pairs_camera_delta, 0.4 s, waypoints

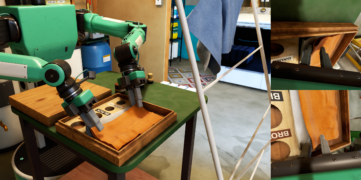R -123 119 728, 52 82 25, 70 -24 -67, 22. L 5 58 878, 21 97 -11, 70 -23 -67, 22. Base. Camera 435, -1 -92 -39

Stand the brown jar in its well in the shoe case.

R: position x=-15 y=-52 z=+11 rotation rx=+2.4 ry=-1.6 rz=+3.9 grip=+43 | L: position x=-15 y=-50 z=+7 rotation rx=+2.7 ry=-1.2 rz=+2.9 grip=+18 | base forward=+0 left=+0 turn_left=+0.0
